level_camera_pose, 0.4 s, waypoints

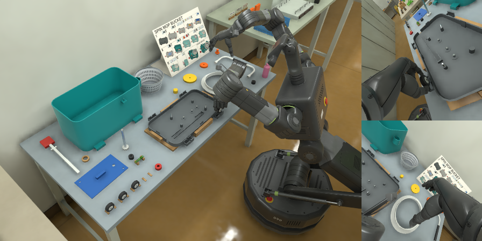R 212 866 1368, 0 100 0, -90 0 44, 96, tips 15 -12 123, 21 106 124, 4 106 125, -13 107 122, -28 104 102. L 203 1080 1172, 0 100 0, 66 0 75, 21, tips 15 -21 124, 15 -69 126, 7 -45 63, -10 -43 56, -22 -42 51. Base. Camera 1848, 0 71 71, 100 0 0
R553716592500600500410500544096t500500500i500500500m500500500r500500500l500500500 L551770543500600500566500575021t500500500i500500500m500500500r500500500l500500500 B500500500

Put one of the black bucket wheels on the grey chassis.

L551774543500600500566500575006t501489498i502512497
